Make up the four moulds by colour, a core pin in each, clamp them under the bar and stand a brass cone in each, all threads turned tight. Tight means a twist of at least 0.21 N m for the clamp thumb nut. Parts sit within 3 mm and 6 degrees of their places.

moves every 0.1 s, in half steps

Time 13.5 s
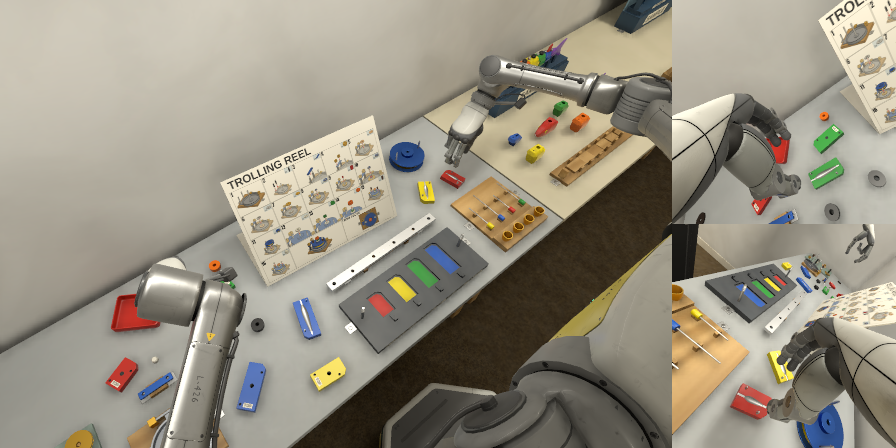C554 R588712460499600499431499428049t513518634i526583636m506583635r489543571e658634418 L427684337501600499560499420050t513482634i526416636m507415635r489456571e457638228

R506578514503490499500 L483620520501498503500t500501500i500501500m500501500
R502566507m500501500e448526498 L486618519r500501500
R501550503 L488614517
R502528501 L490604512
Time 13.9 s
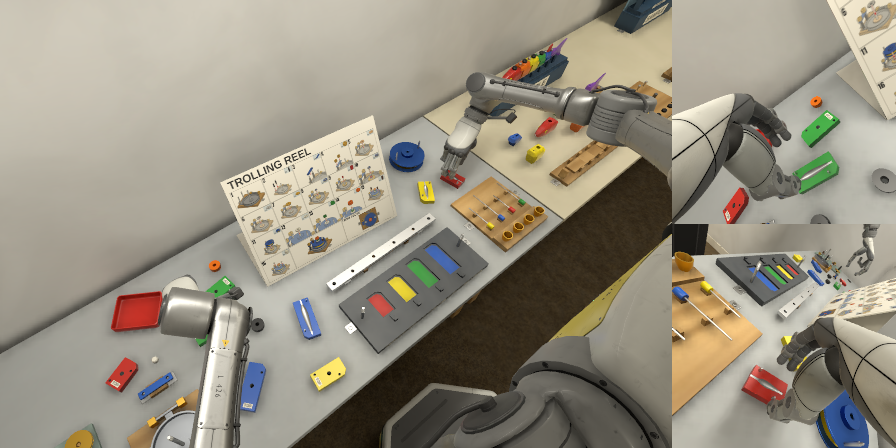C554 R588725462500600499433499426050t513517634i526584636m506584635r489543572e648641417 L424709341501600499561499420050t513482634i526416636m507416635r489457571e462653234

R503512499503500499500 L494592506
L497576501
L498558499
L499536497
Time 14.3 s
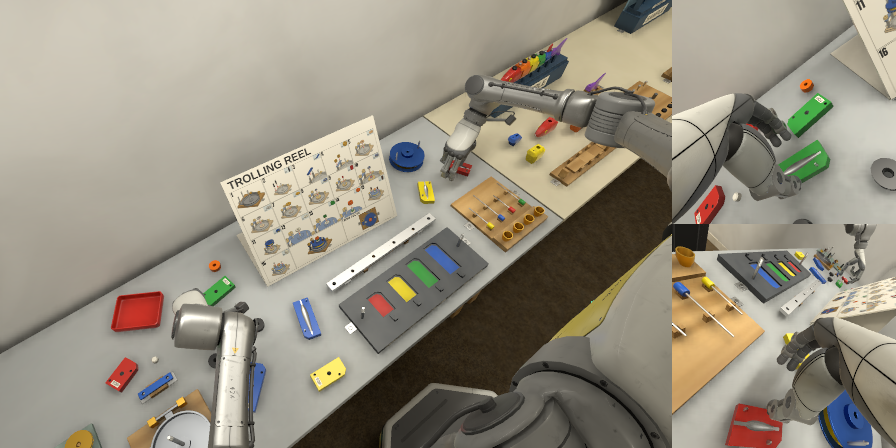C554 R588726462500600500433500426050t513517634i526584636m506584635r489543572e647642417 L423725342500600500561500420050t513482634i526416636m507416635r489457571e467662238

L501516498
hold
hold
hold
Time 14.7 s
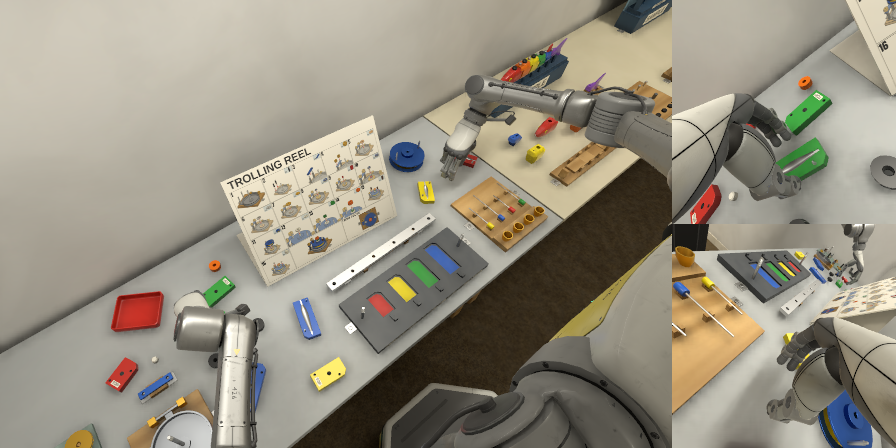C554 R588726462500600500433500426050t513517634i526584636m506584635r489543572e647642417 L423726342500600500561500421050t513482634i526416636m507416635r489457571e468663238

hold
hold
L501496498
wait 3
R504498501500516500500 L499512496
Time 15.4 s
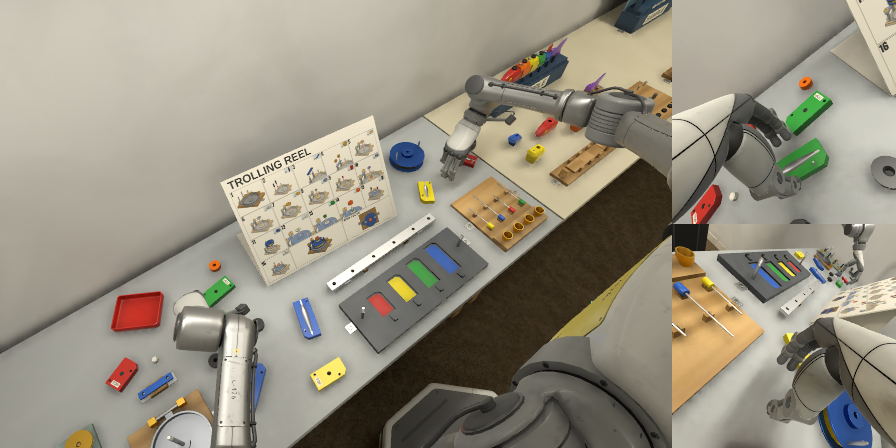C554 R588726462500600500433500426050t513517634i526584636m506584635r489543572e647642417 L423726342500600500561500421050t513482634i526416636m507416635r489457571e468663238

R507498504500534500500 L498526493t500498500i500502500m500502500
R512498510500548500500 L500530494t501495500i500505500m500505500
R513498511502558501500 L501526496i500505500m500505500
R514498515501568503500 L503516499t501496500i500506500m500505500
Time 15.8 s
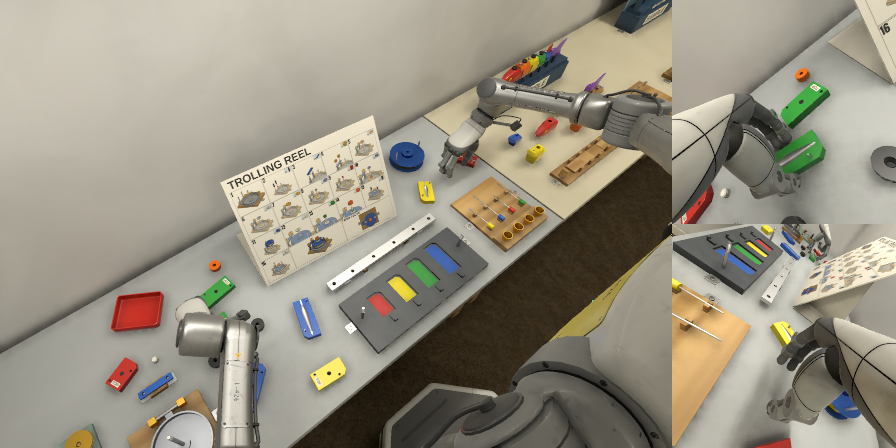C554 R590726464501600500413501451050t513517634i526584636m506584635r489543572e658642415 L423732341500600500561500420042t514479634i526421636m507420635r489457571e470665239

R516498516501576503500t500501500e571490483 L501506498500500500500t501496500i500506500m500505500
R517498518502582501500 Li500506500m500505500
R517498518502584501500 L500498500t500499500i500501500m500501500
R516498516501582503500e550494480 Lt501490498i499504498m500503498r500500499
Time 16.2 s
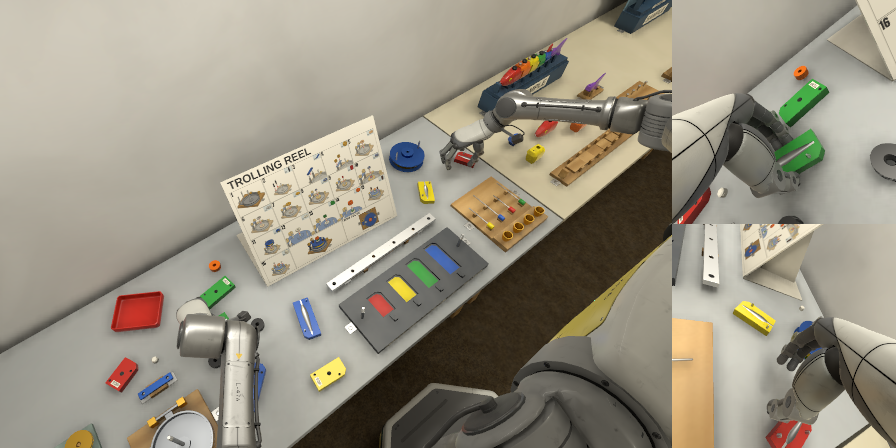C554 R593726468502600500400502509050t513518634i526584636m506584635r489543572e672639411 L423733341500600500561500420037t514478634i526425636m507424636r489457571e470666239

R514498515501582503500e542526467 Lt502480495i499508497m500507497r500500497
R512498514501582503500e531558455 Lt502475493i499512497m500511496
R512498514504582501500e516578450 Lt502476494r500500497
R513498517504582501500e497586449 Lt502477494i498513497m499512496r500500497
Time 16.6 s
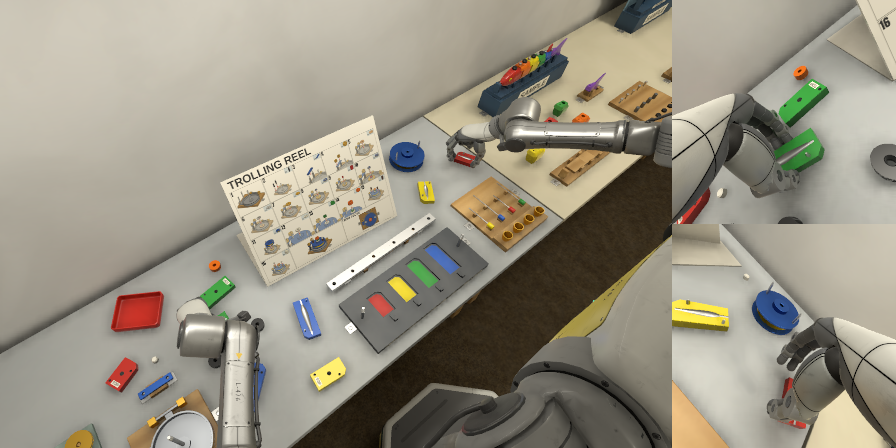C554 R596726472501600499423501564050t513518634i526584636m506584635r489543572e680648403 L423733341500600500561500420034t514475634i526425635m507424635r489457568e470666240

R515498518504582501500e479584453 Lt502477494r500500497
R515500518503582499500 L501498498t502476494r500500497
R515500518503584499500 Lt502476494m500511497r500499497
R515498518503584499500 Lt502476494r500499497
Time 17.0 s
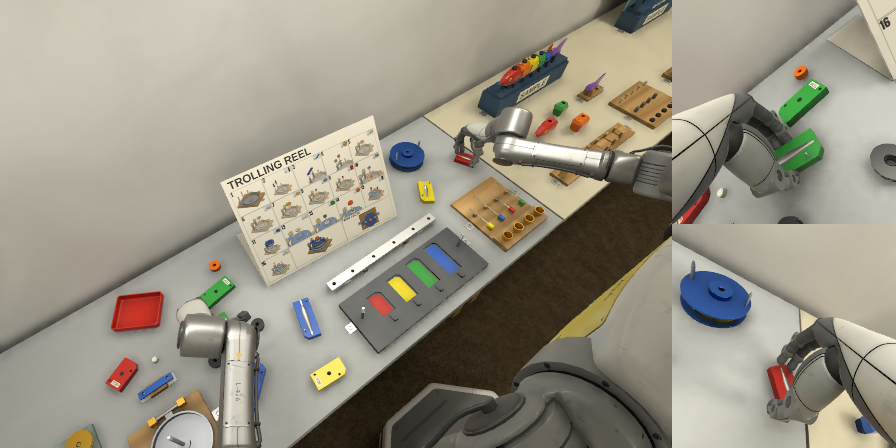C554 R599726476499600499473501596050t513518634i526584636m506584635r489543572e674663394 L423733341500600500561500420034t514475634i525425635m506425635r489457564e470666240

R515498518503582499500 Lt502476494
R512500514501574496500e428532502 Lt502476493r500499498
R511500512501564496500e432518508 Lt502476493
R509498511501552498500 Lt502476493r500499499
